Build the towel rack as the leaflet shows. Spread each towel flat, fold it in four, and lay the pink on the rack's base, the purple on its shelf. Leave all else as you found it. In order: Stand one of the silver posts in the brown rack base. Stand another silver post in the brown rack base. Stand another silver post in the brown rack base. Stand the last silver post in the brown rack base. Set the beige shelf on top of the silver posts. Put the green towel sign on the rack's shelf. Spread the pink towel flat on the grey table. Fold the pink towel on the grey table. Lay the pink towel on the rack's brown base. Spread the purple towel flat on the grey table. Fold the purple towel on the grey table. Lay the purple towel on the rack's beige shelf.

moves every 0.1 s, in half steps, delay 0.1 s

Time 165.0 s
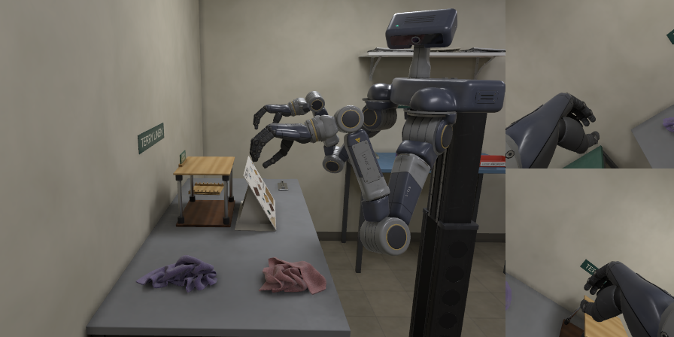C514 R508557623443582501418443501018t515530625i521563625m504563625r488564621l472566609e590595653 L505558488443582501582557499018t515470624i521437626m504437625r487437621l473434609e582601469

R503536500e497538500 L503536500e497538500
R502536499e498538501 L502536499e497538500
R503536500e498538501 L502538499e499538498
R503538500e497540500 L503538500e500540500
R504538499e497540500 L503538500e498540501
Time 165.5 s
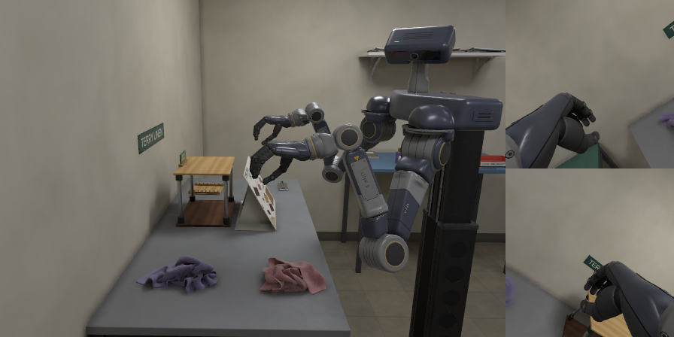C514 R508568623443582501418443501018t515530625i521563625m504563625r488564621l472566609e590606653 L505569488443582501582557499018t515470624i521437626m504437625r487437621l473434609e582612469

R503534498e495536504 L503534500e496536498
R502524499e490526507 L503524500e488528491
R503512500e492512506 L503510500e491514494
R503502500
hold
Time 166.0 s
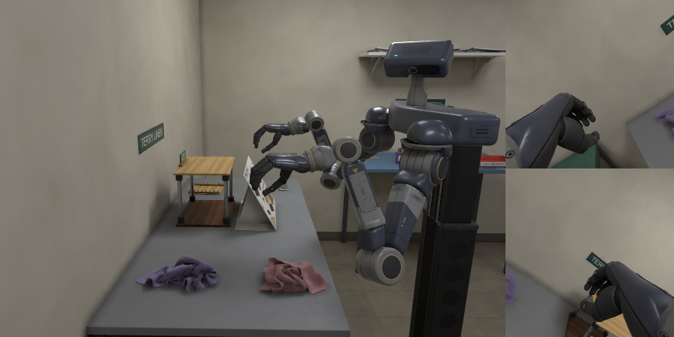C514 R508574623443582501418443501018t515530625i521563625m504563625r488564621l472566609e588611654 L505574488443582501582557499018t515470624i521437626m504437625r487437621l473434609e580618468

hold
hold
hold
E488503
E463510
E430518
